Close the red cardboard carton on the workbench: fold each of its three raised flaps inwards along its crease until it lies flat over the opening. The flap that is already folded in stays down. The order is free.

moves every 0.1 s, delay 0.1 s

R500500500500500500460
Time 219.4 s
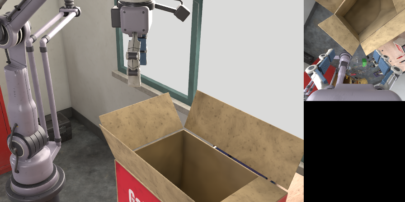C527 R492566407500600499491500400106

R498502503499504498460
R496505509498510496460
R494508515497514495460
R493510518497515494460
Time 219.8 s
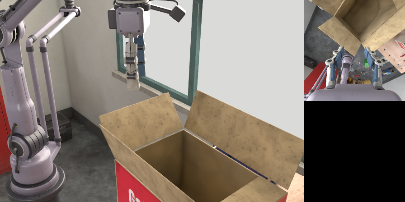C527 R491568410504600497481498402059

R492512520497515494460
R491512521497515494473
R491512522497515494500
R491512522497516494500
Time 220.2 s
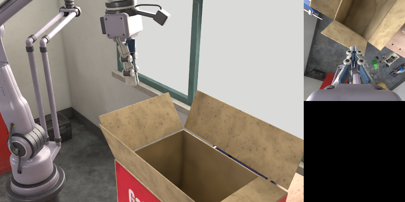C527 R487573419512599490459496409000

R491513522497516494500
R491513522498515494500
R492512521498515494500
R493511520497515495500
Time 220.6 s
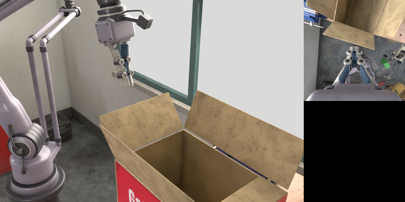C527 R483579429518597482439497421000

R494510518497515495500
R494508514498515494500
R496505509499512495500
hold
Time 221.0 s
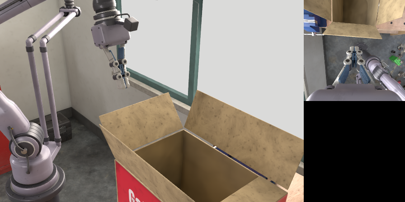C527 R481583436522594474423500436000

R500500501500501500500
hold
R500500500
R502509499
R505524497
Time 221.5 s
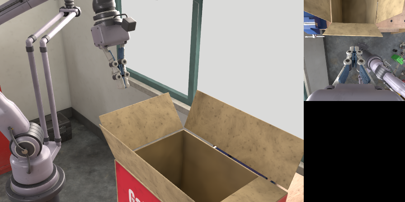C527 R481583436522594473421500438000

R508532492
R512532487
R516518482
R519499477
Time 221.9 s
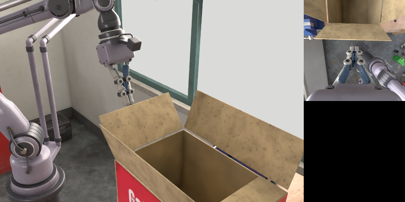C527 R484595433521594473421500438000

R521487473
R522486472
R523491471
R523499470
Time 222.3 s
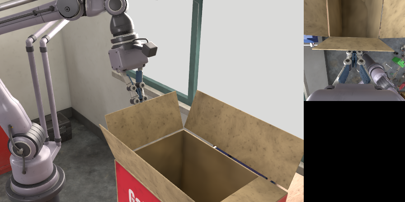C527 R493592422521594474421500438000

R523508471
R522516473
R518521477
R514524482
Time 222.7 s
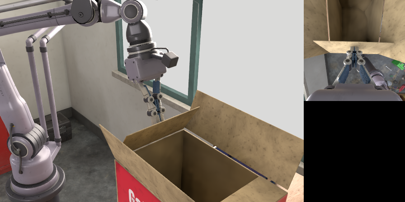C527 R503595409521594473421500438000

R510524488
R506520493
R503515496
R502511498
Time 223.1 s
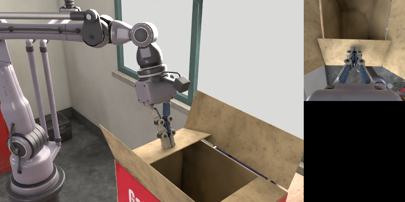C527 R507605403521594473421500438000

R501508499
R500506500
R500504500
hold
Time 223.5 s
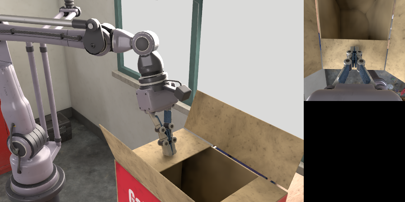C527 R508608403522594473421500438000

hold
R497489495
R493473489
R489461483
R486457478
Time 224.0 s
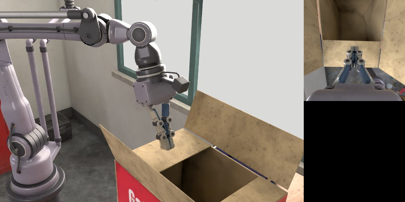C527 R506601399521594473421500438000

R484458472
R482462467
R478467463
R474473462
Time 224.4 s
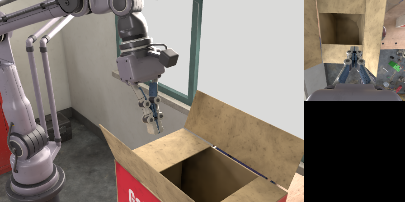C527 R499583387521594473421500438000

R468482463
R465492466
R469510474
R478525483
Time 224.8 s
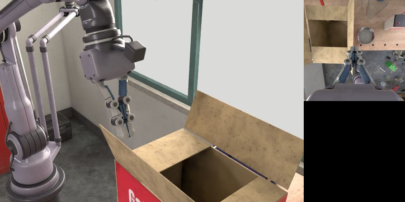C527 R485577371521594473421501438000

R493531495
R507528506
R520514516
R527501522
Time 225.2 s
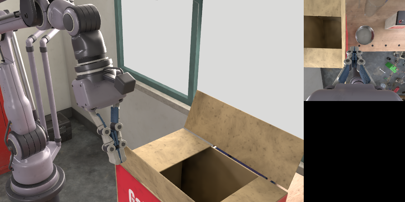C527 R484590370521594473421500438000

R531499524
R531504524
R530511523
R527518521
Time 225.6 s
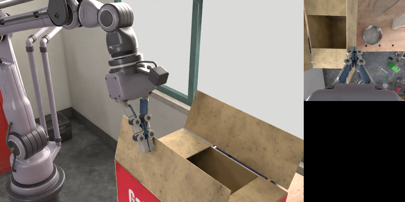C527 R497590381521594473421500439000

R522524517
R517527513
R511525509
R506520505
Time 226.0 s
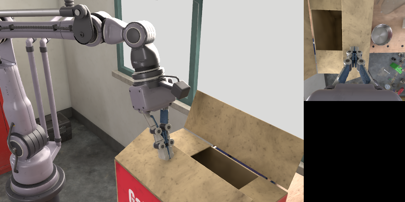C527 R506601388521594473421500439000

R503515502
R501511501
R501508501
R501505500
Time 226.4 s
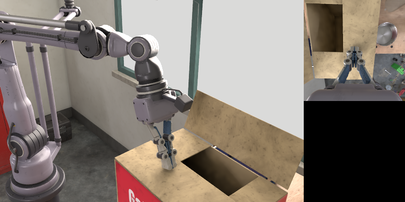C527 R507607389521594473421500438000

R500503500
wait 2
R506489505
R513474510
R519464514
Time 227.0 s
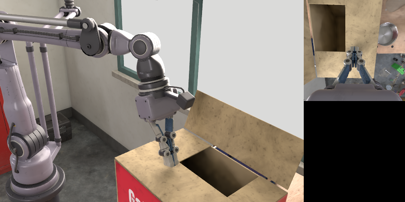C527 R509604390521594473421500438000

R524461518
R529463523
R533468526
R535472528
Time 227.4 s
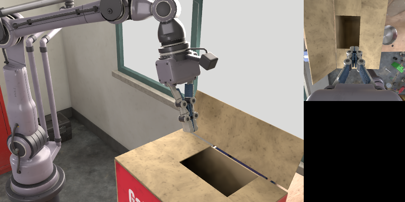C527 R520588399521594473421500438000

R537476529
R539480530
R539485531
R539495530
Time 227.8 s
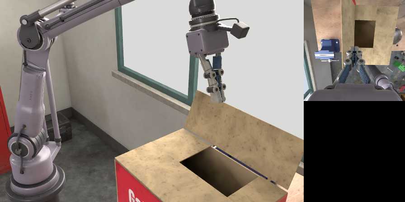C527 R536578411521594473421500439000

R535506527
R525522519
R512533509
R496528497
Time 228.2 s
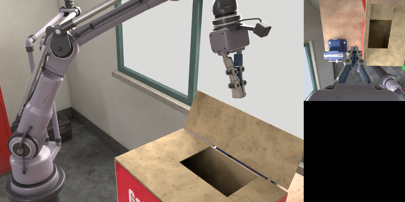C527 R549584421521594473421500439000

R484516488
R475503481
R471495477
R469498476
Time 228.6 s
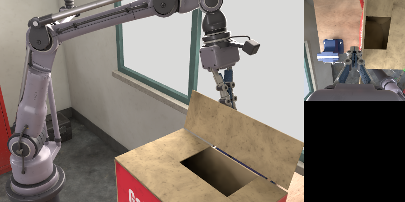C527 R541589415522594473421500438000

R470505476
R472513478
R474519480
R479524484
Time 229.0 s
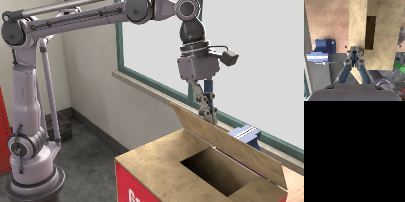C527 R529593406522594473421501438000

R484526488
R490523492
R494519496
R497514498
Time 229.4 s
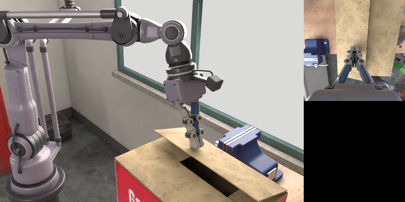C527 R522603401522594473421501438000

R499510499
R500507499
R500506500
hold
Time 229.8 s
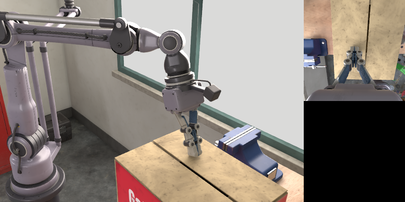C527 R522608400522594473421500438000

R500502500
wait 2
R499490501500500501540
R498477501500500500540
R495468502500500500540
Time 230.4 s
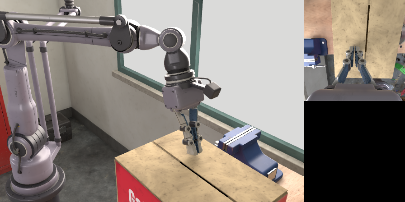C527 R522605400521594473421500438012

R490464504500500500540
R485464506500500500540
R481466507500500500540
R482472507500500500540
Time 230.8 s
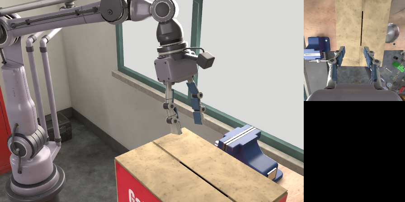C527 R517589402521594473421500438067

R485480506500500500527
R491489503
hold
hold
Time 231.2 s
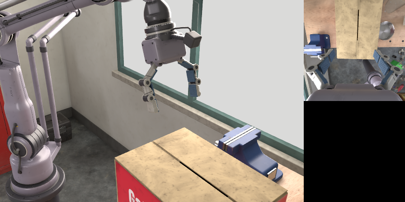C527 R511582404521594473421500438106

hold
hold
hold
hold
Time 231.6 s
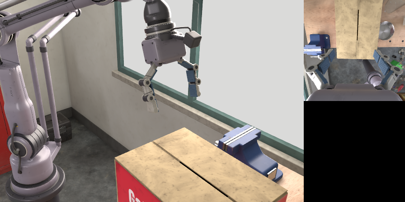C527 R511582404521594473421500438106

hold
hold
hold
hold
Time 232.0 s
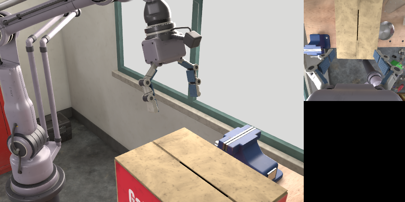C527 R511582404521594473421500438106

done
